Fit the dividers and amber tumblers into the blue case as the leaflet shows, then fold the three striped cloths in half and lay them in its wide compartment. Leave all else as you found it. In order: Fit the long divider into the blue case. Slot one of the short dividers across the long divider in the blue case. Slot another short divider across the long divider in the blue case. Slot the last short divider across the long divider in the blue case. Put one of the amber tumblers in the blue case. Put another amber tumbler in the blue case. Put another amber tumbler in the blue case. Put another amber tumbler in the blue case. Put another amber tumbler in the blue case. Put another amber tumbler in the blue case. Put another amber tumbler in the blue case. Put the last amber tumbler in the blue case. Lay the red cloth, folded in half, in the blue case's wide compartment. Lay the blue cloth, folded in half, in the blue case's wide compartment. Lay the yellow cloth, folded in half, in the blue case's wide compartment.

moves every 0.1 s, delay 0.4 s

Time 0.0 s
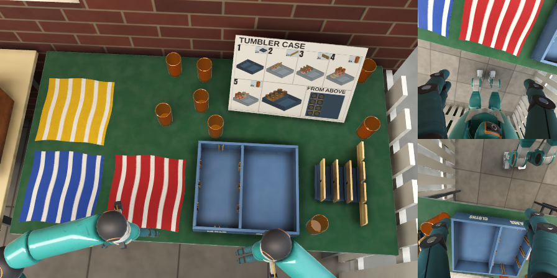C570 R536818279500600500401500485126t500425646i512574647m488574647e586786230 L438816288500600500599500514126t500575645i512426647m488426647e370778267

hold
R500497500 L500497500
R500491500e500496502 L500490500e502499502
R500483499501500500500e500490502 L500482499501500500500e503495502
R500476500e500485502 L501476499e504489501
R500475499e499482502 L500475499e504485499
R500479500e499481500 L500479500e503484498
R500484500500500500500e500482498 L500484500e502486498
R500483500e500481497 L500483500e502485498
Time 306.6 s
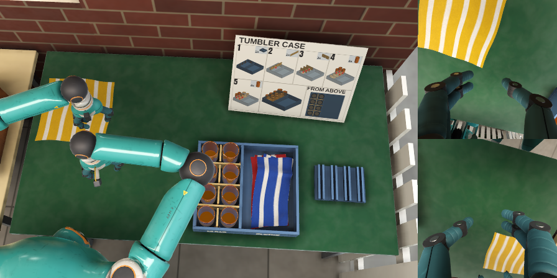C570 R414823342500600499402500479049t500466646i512533647m488533647e487775329 L403823382500600501598500521050t500534646i512468647m488467647e334772352

B500506502
B499506502
B499505502
B500504502
B500504501
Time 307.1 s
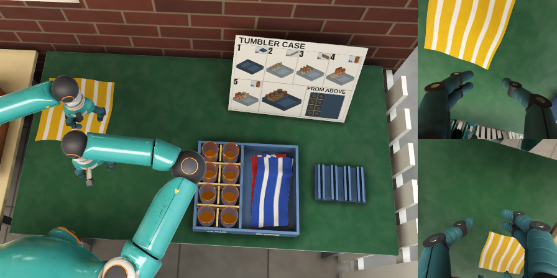C570 R409823342500600499403500478049t500466646i512533647m488533647e482775330 L397823383500600501598500522050t500534646i512468647m488467647e329772352

hold
B500501500
hold
hold
hold
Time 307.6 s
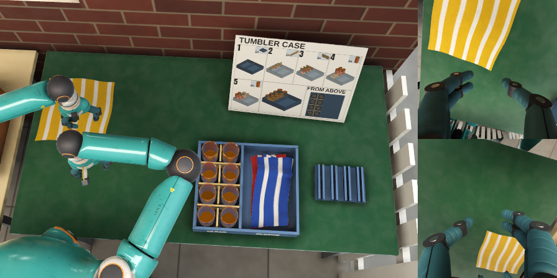C570 R406823343501600499403500477049t500466646i512533647m488533647e479775330 L394823383500600501597500522050t500534646i512468647m488467647e326772352

hold
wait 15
B500500504
B500500516
B500500531
B500500537
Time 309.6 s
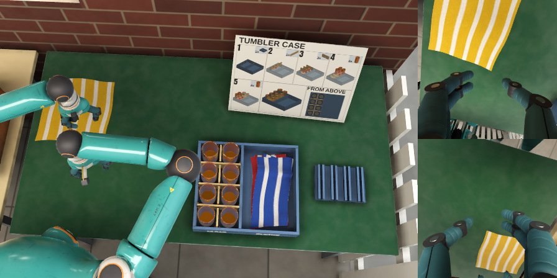C570 R406823343500600499403500477049t500466646i512533647m488533647e479775330 L394823383500600501597500523050t500534646i512468647m488467647e326772352

B500500530
hold
hold
R501500501500499500500 L500500500500499500500 B500500500
R500502508500496500500 L496502504500496500500
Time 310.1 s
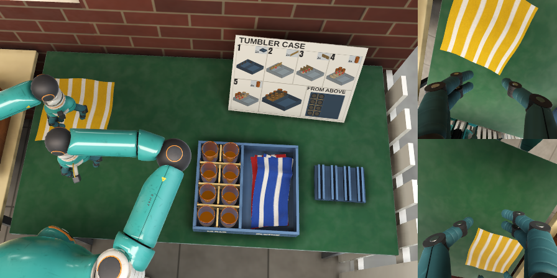C570 R397823345501600499405500468049t500466646i512533647m488533647e470775340 L380823383500600501595500532050t500534646i512468647m488467647e316772346

R499505516500492500500 L491505508500492500500
R500508524500487500500 L487508511500487500500
R501510531500484500500 L485510514500484500500
R500510534500482501500 L484510515500482500500
R500510534501482501500 L483510515500482500500
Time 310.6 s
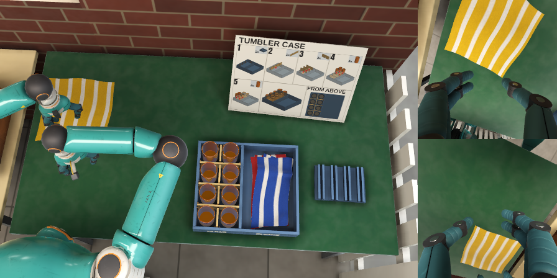C570 R396824348501600499408500461049t500466646i512533647m488533647e469776340 L378824385500600501592500538050t500534646i512468647m488467647e315773345

R500510533501482500500 L483510515500482500500
R500510533501482500500 L484510515500483500500
R500510533501482501500 L484510515500483500500
R500511534501483501500 L483511515500482500500
R500511534501483500500 L483511514500482500500
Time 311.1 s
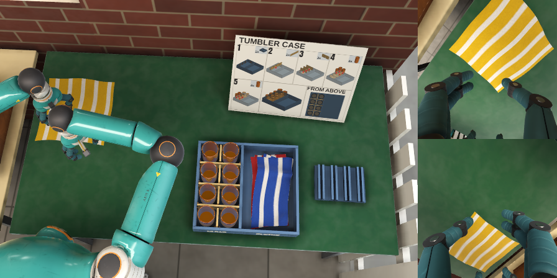C570 R397829366501600499425500434049t500466646i512533647m488533647e466781342 L369829393500600500575500566050t500534646i512468647m488467647e311776345

R500510533501482500500e485500504 L483510515500482500500
R500509533501482500500 L483510515501483500500
R500510534501482500500 L484510514501483500500
R500510534501482500500 L484510514500482500500
R500510533501482501500 L484510515500483500500
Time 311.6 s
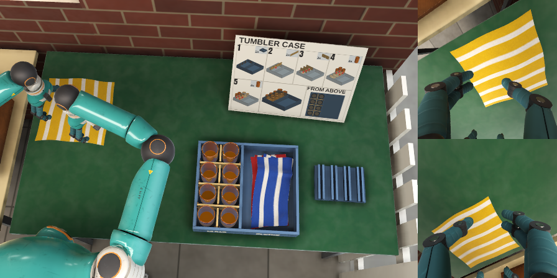C570 R397835384500600499451499413049t500466646i512533647m488533647e459783344 L360835401500600500548500588050t500534646i512468647m488467647e310779345

R500509530501484501500 L485509514500485501500
R500508526501486500500 L488508511500486501500
R500505520501490500500 L491506508500490500500
R500504513501493500500 L493504506501493500500
R500502507 L497502503
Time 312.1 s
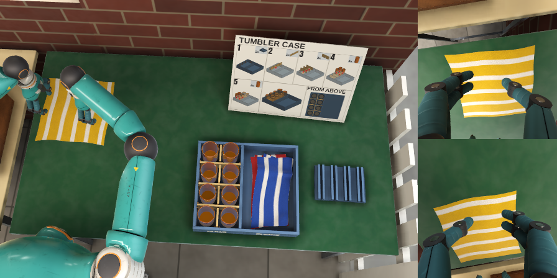C570 R397840402500600499482499402049t500466646i512533647m488533647e445785346 L351840409500600500518500598050t500534646i512468647m488467647e312782346

L499500501500499500500
hold
hold
hold
hold
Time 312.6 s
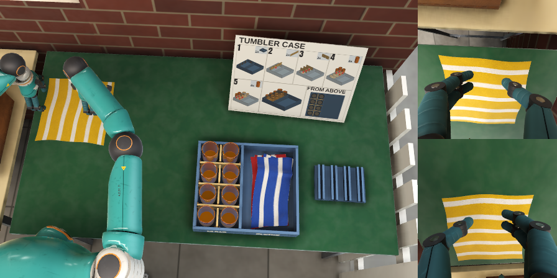C570 R397842409500600500493500400049t500466646i512533647m488533647e438785346 L348842412500600500506500600050t500534646i512468647m488467647e313783346

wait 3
R502516498499499500500t500502500i500498500m500498500 L502515497499499500500t500498499i500502499m500502499
R504533497499498500500t500506499i500495499m500495499 L503531494t500494499i500505499m500505499
R504540498t500502500i500498500m500498500 L502538495499500501500t500498500i500502500m500502500
R502534500t500506499i500495499m500495499 L501533498499500500500t500495500i500505500m500504500
R500522500t500498500i500501500m500501500 L501521499t500501500i500499500m500499500
L500507499500500500500t500501500m500499500
